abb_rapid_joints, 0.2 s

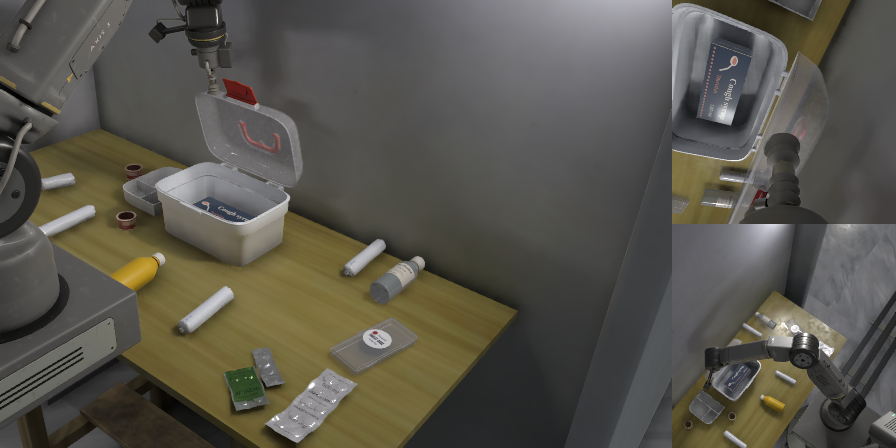R joints 7 42 39 84 146 -58 -85, 600 177 989, 13 0 -99, 81 58 10, 0. Torso joints 497. Base. Camera -257 -699 1443, 71 49 -51, 59 -80 6
MoveAbsJ [7.1,42.5,39.2,84.0,146.4,-58.0,-85.5], vmax, fine, tool0;
g_MoveTo 0.0;
Set_torso [497.0];
Set_base [0.0,0.0,0.0];

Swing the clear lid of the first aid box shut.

MoveAbsJ [7.6,40.5,39.1,87.7,145.5,-54.7,-83.8], vmax, fine, tool0;
